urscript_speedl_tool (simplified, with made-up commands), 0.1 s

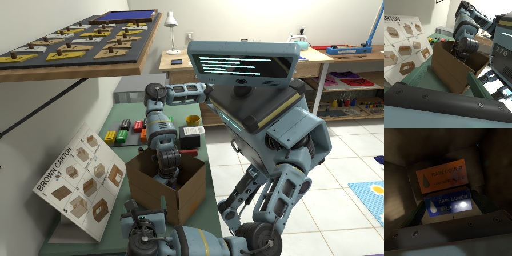R -151 774 772, -21 97 15, 59 0 81, 107. L -163 579 532, -14 24 96, 99 1 15, 95. Base. Camera 802, -2 51 86, 100 4 0

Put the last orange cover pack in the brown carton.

right: speedl(in_tool([0.013, -0.001, -0.048, 0.00, 0.00, 0.00]), a=5)
right: rq_move(8)
left: speedl(in_tool([0.000, 0.000, 0.000, 0.00, 0.00, 0.00]), a=5)
left: rq_move(35)
set_base([0.000, 0.000, 0.00])
